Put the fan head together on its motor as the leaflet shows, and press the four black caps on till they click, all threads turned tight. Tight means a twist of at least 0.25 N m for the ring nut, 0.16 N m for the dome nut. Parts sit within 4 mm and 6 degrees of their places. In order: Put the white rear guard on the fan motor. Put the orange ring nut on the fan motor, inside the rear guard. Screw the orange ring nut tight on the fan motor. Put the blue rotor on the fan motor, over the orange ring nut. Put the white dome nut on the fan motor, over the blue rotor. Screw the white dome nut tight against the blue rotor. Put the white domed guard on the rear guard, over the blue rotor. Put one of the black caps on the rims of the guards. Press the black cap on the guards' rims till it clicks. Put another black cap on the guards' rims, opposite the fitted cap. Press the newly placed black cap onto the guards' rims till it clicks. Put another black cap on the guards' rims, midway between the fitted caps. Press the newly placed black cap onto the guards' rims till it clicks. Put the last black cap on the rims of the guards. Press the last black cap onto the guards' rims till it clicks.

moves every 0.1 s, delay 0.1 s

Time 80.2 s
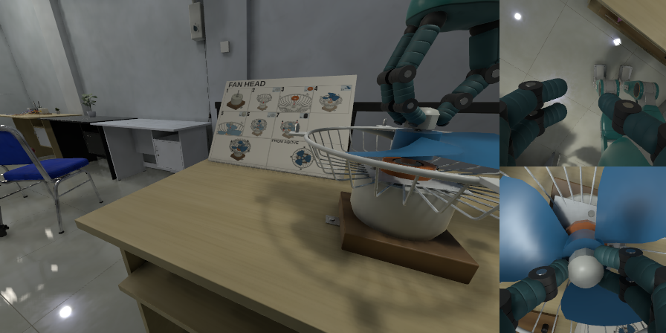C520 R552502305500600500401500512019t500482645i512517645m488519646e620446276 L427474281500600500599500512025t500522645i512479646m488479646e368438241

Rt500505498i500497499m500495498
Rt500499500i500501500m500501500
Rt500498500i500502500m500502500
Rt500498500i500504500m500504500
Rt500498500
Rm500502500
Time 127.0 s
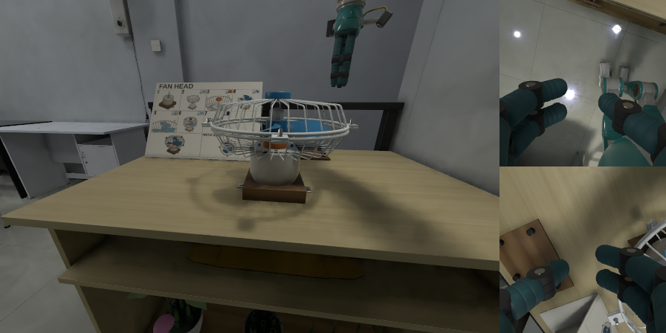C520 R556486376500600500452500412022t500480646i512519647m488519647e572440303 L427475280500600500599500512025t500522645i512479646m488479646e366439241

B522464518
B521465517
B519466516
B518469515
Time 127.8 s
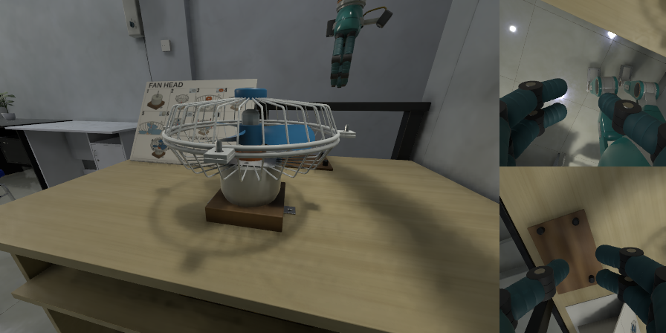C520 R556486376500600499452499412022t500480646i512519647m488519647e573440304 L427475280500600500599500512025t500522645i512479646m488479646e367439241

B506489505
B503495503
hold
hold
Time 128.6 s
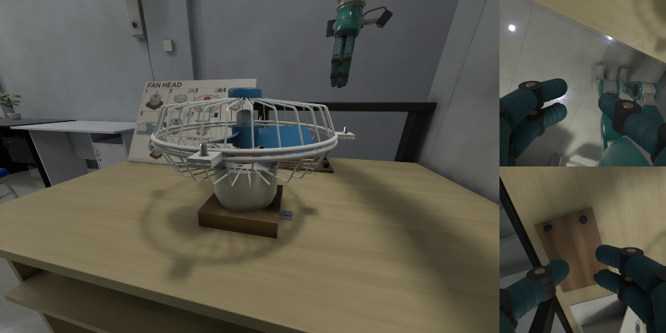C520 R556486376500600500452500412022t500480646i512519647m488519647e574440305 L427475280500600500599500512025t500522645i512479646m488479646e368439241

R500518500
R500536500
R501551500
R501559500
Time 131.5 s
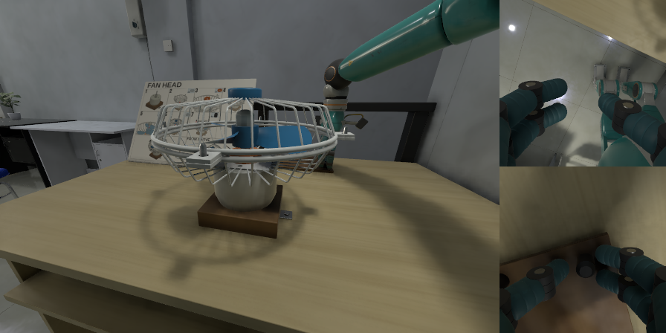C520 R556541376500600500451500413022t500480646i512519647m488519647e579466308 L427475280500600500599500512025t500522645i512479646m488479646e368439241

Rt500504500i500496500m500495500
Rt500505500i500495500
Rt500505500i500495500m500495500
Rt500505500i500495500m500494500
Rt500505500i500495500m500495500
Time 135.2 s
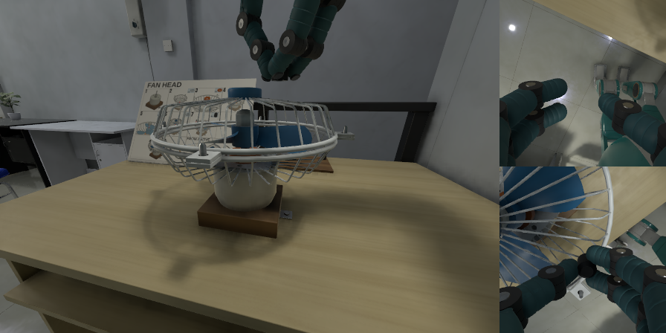C520 R502490296501600500566500425004t500489645i512511647m488510646e576426299 L427475280500600500599500512025t500522645i512479646m488479646e368439241

R460515471499485500500
R473516482499490501500
R488516492500495501500
R497510499500498501500
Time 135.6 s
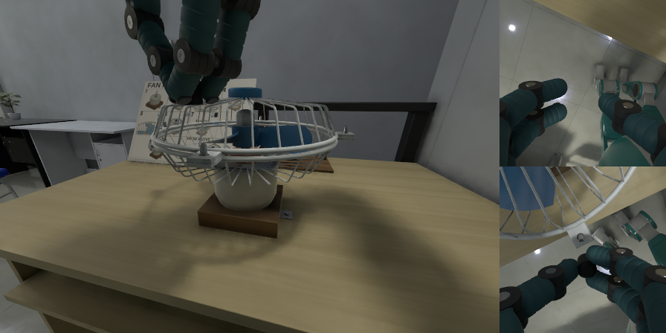C520 R486496283500600500580500440004t500489645i512511647m488510646e557428302 L427475280500600500599500512025t500522645i512479646m488479646e368439241

hold
R500500501500500500500
hold
R501500500
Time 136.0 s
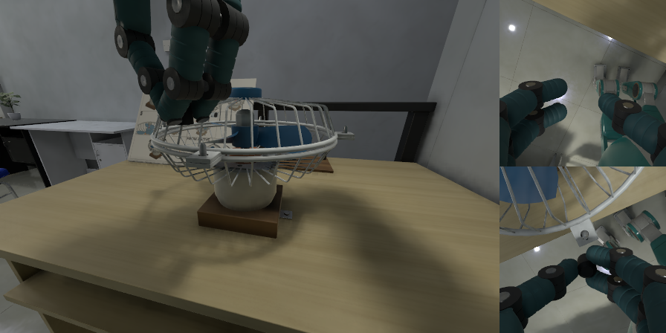C520 R485499283500600500581500442004t500489645i512511647m488510646e556429303 L427475280500600500599500512025t500522645i512479646m488479646e368439241

R502501502
R504503505
R506505508
R506506508
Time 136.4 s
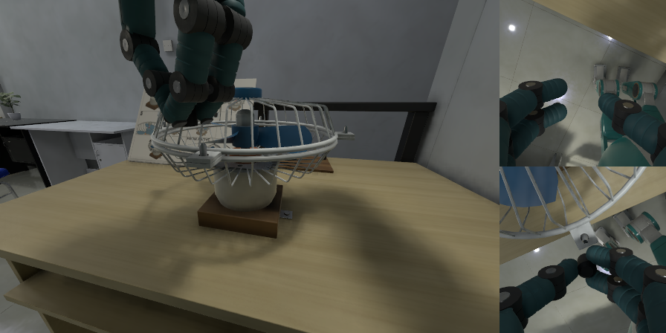C520 R485499284500600500581500442004t500489645i512511647m488510646e556430303 L427475280500600500599500512025t500522645i512479646m488479646e368439241

R505508505
R502510503e502502501
R500509501
R500507500
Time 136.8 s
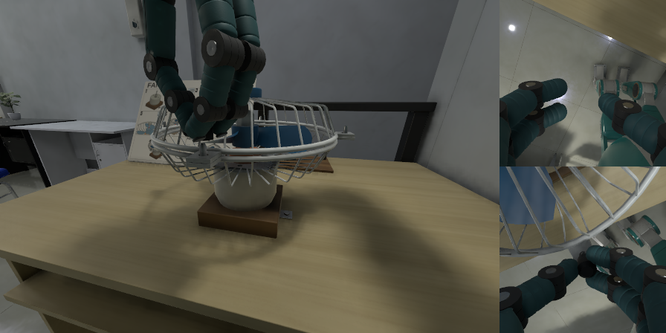C520 R487503286500600500581500442004t500489645i512511647m488510646e559431304 L427475280500600500599500512025t500522645i512479646m488479646e368439241

R500507500
hold
R501502500
hold
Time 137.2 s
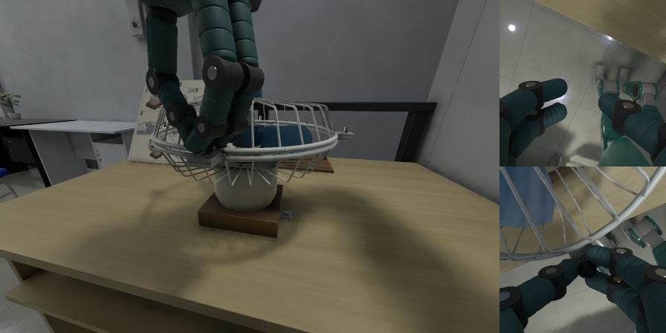C520 R487505286500600500581500442004t500489645i512511647m488509646e558432304 L427475280500600500599500512025t500522645i512479646m488479646e368439241

hold
hold
Rt500505498i500496499m500496499
Rt500500499i500499500m500499500
Rt500499500i500501500m500502500
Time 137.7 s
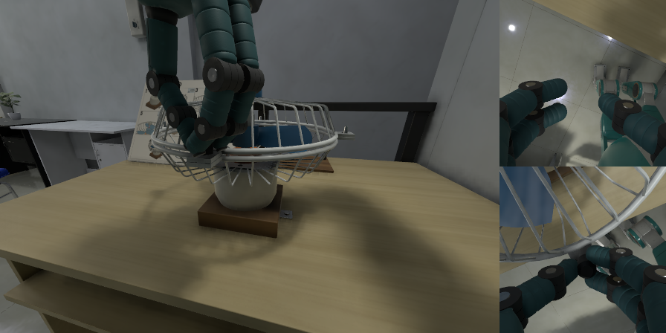C520 R487505286500600500581500442004t500489645i512511647m488509646e558432304 L427475280500600500599500512025t500522645i512479646m488479646e368439241

Rt500498500i500503500m500503500
Rt500497500i500504500m500504500
Rt500494500i500507500m500507500
Rt500494500m500508500
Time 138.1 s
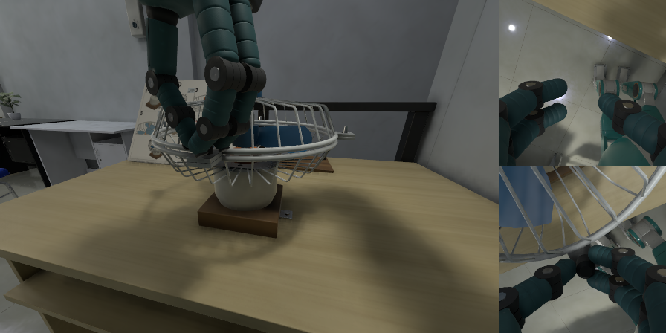C520 R487505286500600500581500442010t500486645i512513647m488511646e558432304 L427475280500600500599500512025t500522645i512479646m488479646e368439241

Rt500497500i500503500m500505500
hold
hold
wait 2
R500498500
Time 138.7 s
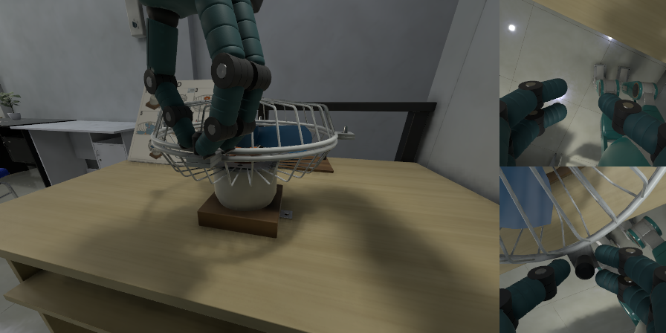C520 R487505286500600500581500442020t500481645i512518647m488518646e558432304 L427475280500600500599500512025t500522645i512479646m488479646e368439241

R500495500
R500491500
R501488499
R505489497
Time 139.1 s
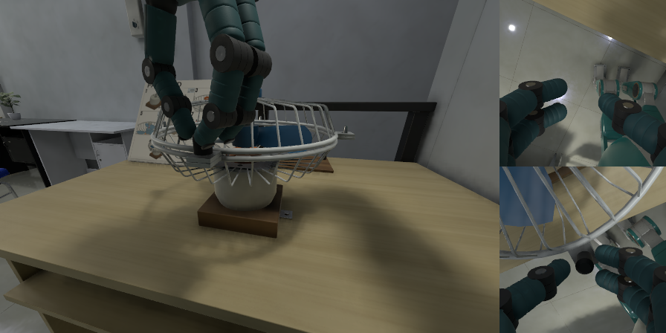C520 R488503286500600500581500442020t500481645i512518647m488518646e559431304 L427475280500600500599500512025t500522645i512479646m488479646e368439241

R509494494
R511498493
R509499494
R505500496
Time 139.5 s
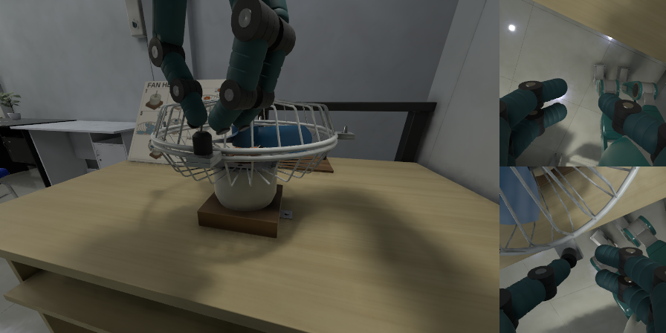C520 R491500284500600500581500442020t500481645i512518647m488518646e562430303 L427475280500600500599500512025t500522645i512479646m488479646e368439241

R502500498
hold
hold
R499501500
R499503500
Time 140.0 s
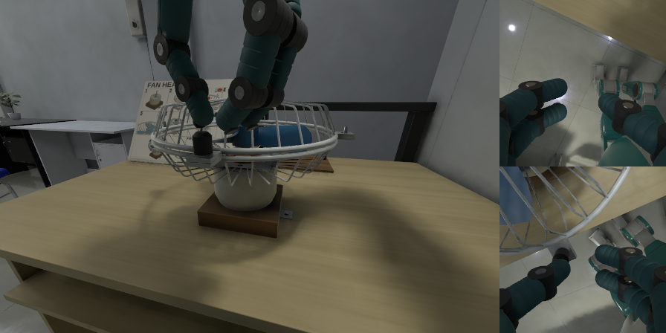C520 R492500283500600500581500442020t500481645i512518647m488518646e563429303 L427475280500600500599500512025t500522645i512479646m488479646e368439241

R499505500
R500506500
R500508499
R501511499t500498501
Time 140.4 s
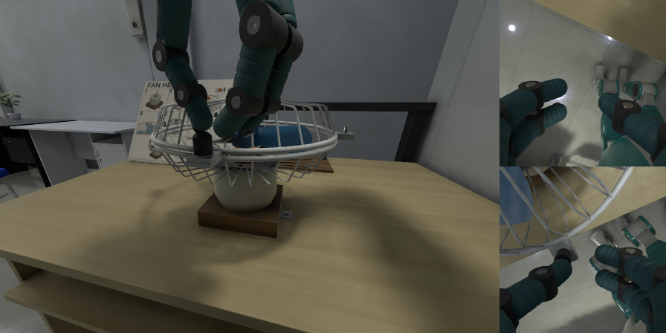C520 R492501283499600500581501442018t500483644i512518647m488518646e562430303 L427475280500600500599500512025t500522645i512479646m488479646e368439241

R502514499
R503516498t500496502
R504517498t500494503
R505518497t500493505
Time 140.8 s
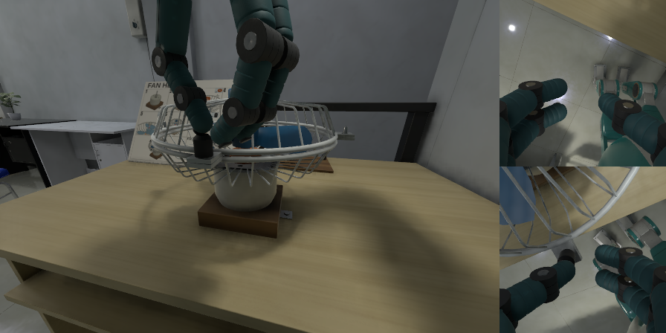C520 R491502284497600502581503442016t500485642i512518647m488518646e563431303 L427475280500600500599500512025t500522645i512479646m488479646e368439241

R505518497t500492506
Rt500491506
Rt500490507
Rt500489507
R504517498t500488507
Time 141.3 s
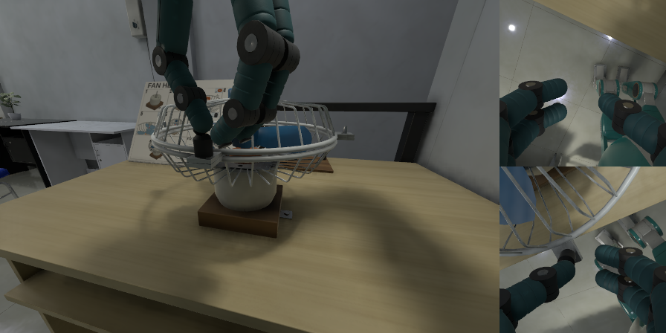C520 R491502284496600503581504442016t500485642i512518647m488518646e563431303 L427475280500600500599500512025t500522645i512479646m488479646e368439241

R504512498t500487507
R502505499t500492504i500499499
R497501503t500499501i500497499m500498500
R491499507i500498500
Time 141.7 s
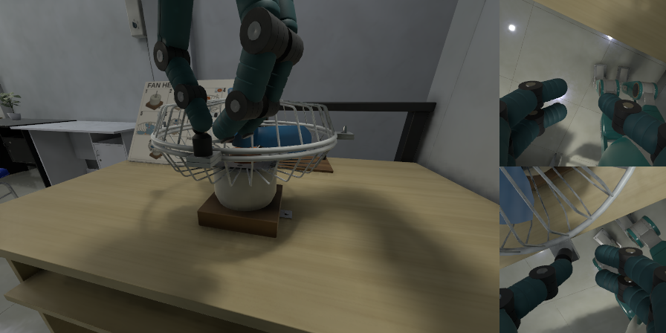C520 R492501283498600502581503442019t500482646i512518647m488518646e563430303 L427475281500600500599500512025t500522645i512479646m488479646e368439241

R488502508e488499501
R490506507
R494510504
R498512501
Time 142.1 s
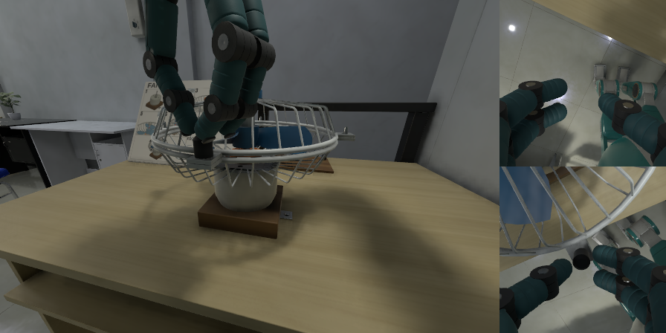C520 R488503286500600500581500442017t500482646i512516647m488516646e559431303 L427475280500600500599500512025t500522645i512479646m488479646e368439241

R500507500
hold
hold
Rt500505500i500496500m500496500
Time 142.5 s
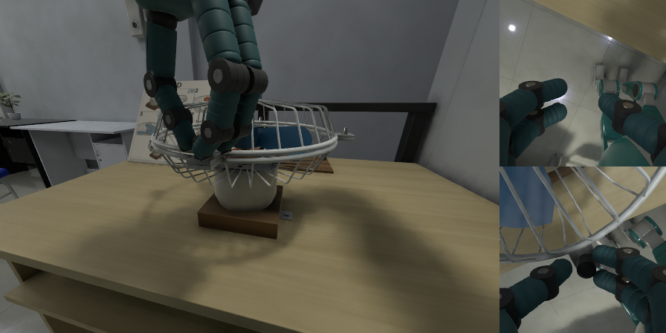C520 R487506286500600500581500442017t500483646i512516647m488516646e558433304 L427475280500600500599500512025t500522645i512479646m488479646e368439241

Rt500506500i500495500
Ri500495500m500496500
Rt500506500i500495500m500495500
Rt500501500i500494500m500500501
Rt500503498i500498499m500499499
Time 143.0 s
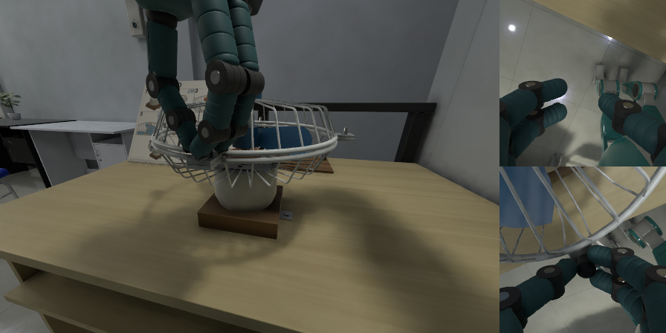C520 R487506286500600500581500442007t500488646i512512647m488513647e558433304 L427475280500600500599500512025t500522645i512479646m488479646e368439241

hold
R500499500
R500498500t500503499
R500497500
R500496500
hold
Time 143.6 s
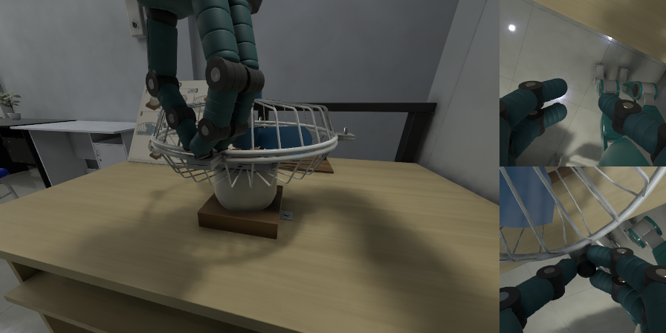C520 R487505286500600500581500442008t500487646i512512647m488513646e558433304 L427475280500600500599500512025t500522645i512479646m488479646e368439241

hold
hold
R500490500t500501500i500499500m500499500
R501479500500503500500t500499500i500499500m500499500
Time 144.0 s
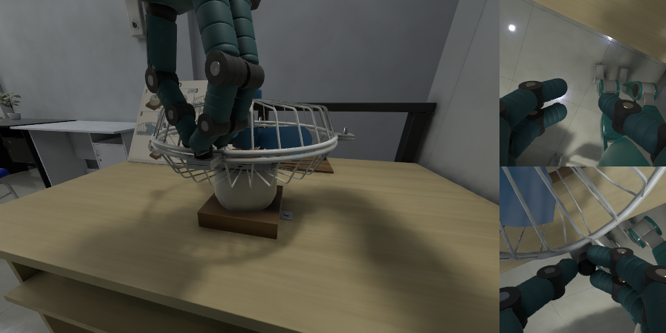C520 R487505286500600500581500442008t500488646i512512647m488513646e558432304 L427475280500600500599500512025t500522645i512479646m488479646e368439241

R505469503500520500500t500496500i500504500m500503500
R512463507500540500500t500491500i500508500m500507500
R520463511500551500500m500506500e524473482
R527466515500555500500t500495500e530474479
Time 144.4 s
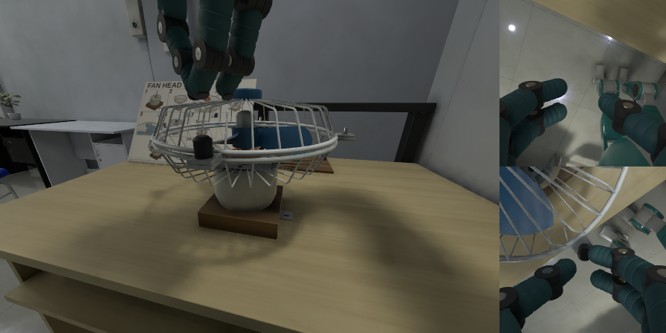C520 R490492288500600500561500421013t500485646i512514647m488515646e563425300 L427475280500600500599500512025t500522645i512479646m488479646e368439241

R531470518500557500500e533479479
R534475519500556499500
R535486520500554499500
R532497518500550500500
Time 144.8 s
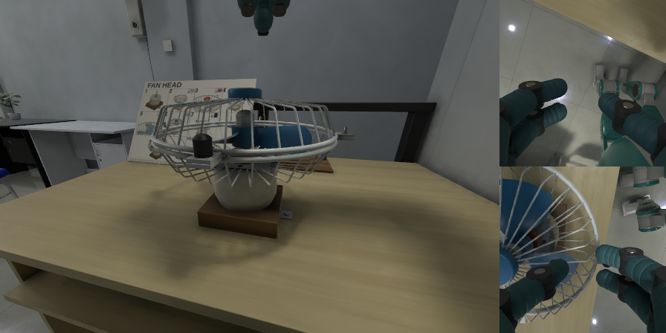C520 R503479295500600500482500402022t500480646i512519647m488519646e577416292 L427475280500600500599500512025t500522645i512479646m488479646e368439241

R520509511500534500500
R507515504500516499500
R501512501500505499500
R499504500
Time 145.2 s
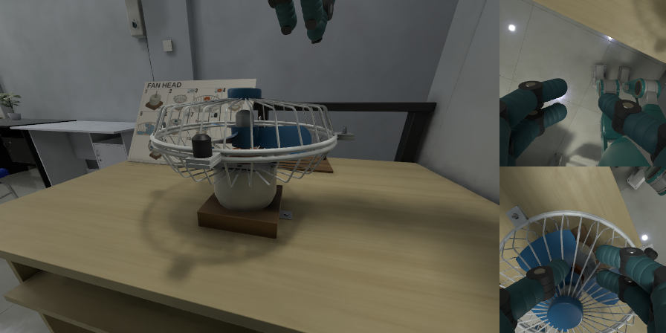C520 R512481300500600500435500424022t500480646i512519647m488519646e585417289 L427475280500600500599500512025t500522645i512479646m488479646e367439241

hold
hold
B500500503
B500501513
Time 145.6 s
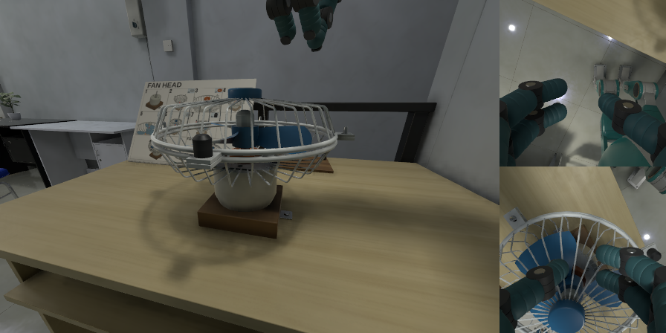C520 R512482300500600500435500424022t500480646i512519647m488519646e585417289 L427475280500600500599500512025t500522645i512479646m488479646e368439241

B500501528
B500500543
B500500554
B501501564
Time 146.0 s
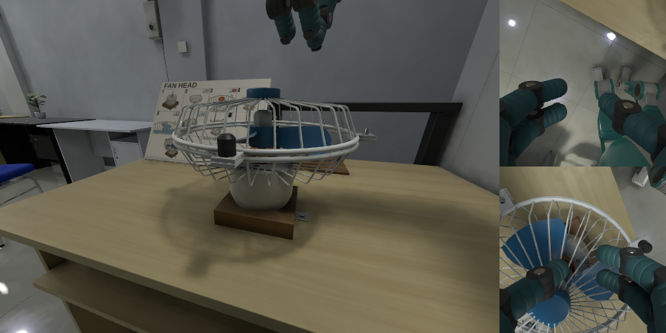C520 R512482300500600500435500424022t500480646i512519647m488519646e585417289 L427475280500600500599500512025t500522645i512479646m488479646e368439241

B501501570
B501501573
B500501572
B500500569
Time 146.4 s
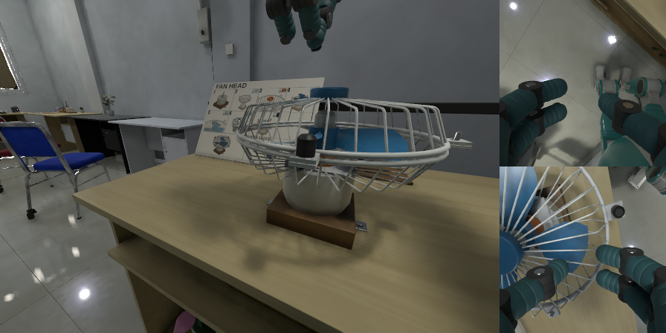C520 R512482300500600500435500424022t500480646i512519647m488519646e585417289 L427475280500600500599500512025t500522645i512479646m488479646e368439241

B501500562
B501501553
B500501541
B500500528
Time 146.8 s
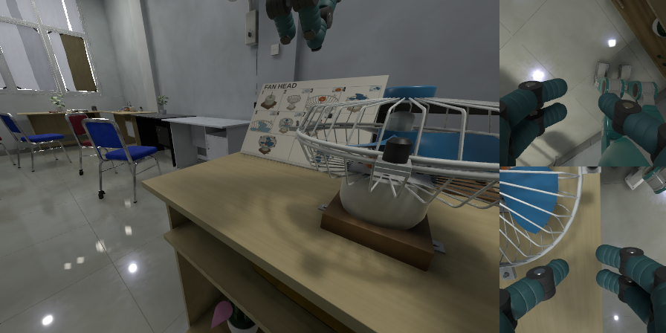C520 R512482300500600500435500424022t500480646i512519647m488519646e585417289 L427475280500600500599500512025t500522645i512479646m488479646e367439241

B500500512
hold
hold
hold
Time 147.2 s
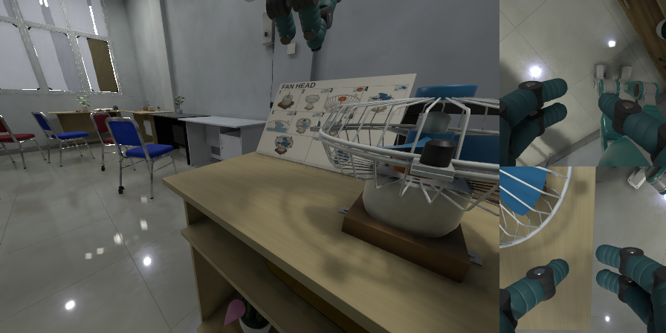C520 R512482300500600500435500424022t500480646i512519647m488519646e585417289 L427475280500600500599500512025t500522645i512479646m488479646e368439241

hold
hold
R507503504
R516506509
